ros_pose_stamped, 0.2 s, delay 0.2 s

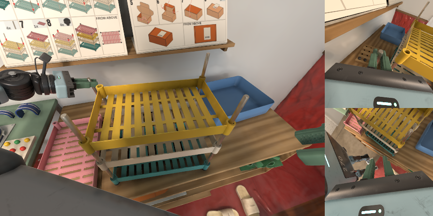R 297 -147 459, 15 55 -82, 96 -27 0, 24. L 516 394 311, 72 -61 -34, -65 -76 -1, 10. Base. Head 15 46. Camera 161 21 622, 67 18 -72, 26 -97 0
right_pose: {position: {x: 0.2972, y: -0.1469, z: 0.4585}, orientation: {x: -0.761, y: -0.575, z: -0.238, w: 0.181}}
right_gripper: {position: 0.0237}
left_pose: {position: {x: 0.5157, y: 0.3943, z: 0.3106}, orientation: {x: 0.768, y: -0.285, z: 0.539, w: 0.196}}
left_gripper: {position: 0.0105}
base: {forward: 0.0000, left: 0.0000, turn_left: 0.000}
head: {pan: 0.261, tilt: 0.802}

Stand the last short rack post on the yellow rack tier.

right_pose: {position: {x: 0.2972, y: -0.1469, z: 0.4587}, orientation: {x: -0.761, y: -0.575, z: -0.238, w: 0.181}}
left_pose: {position: {x: 0.5021, y: 0.3944, z: 0.3432}, orientation: {x: 0.779, y: -0.291, z: 0.522, w: 0.191}}
left_gripper: {position: 0.0000}
